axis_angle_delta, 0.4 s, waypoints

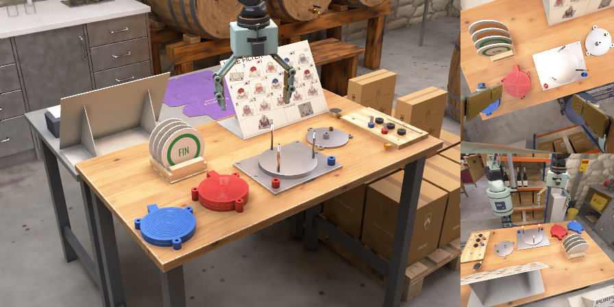R 712 483 262, 0 -2 -100, -43 -90 2, 176. Camera -432 1356 899, 72 -49 -48, -57 -82 -2

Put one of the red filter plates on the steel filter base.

position: 1.2 11.3 -1.5; rotation: 0.03 0.00 1.00 24.5; gripper: 17.6
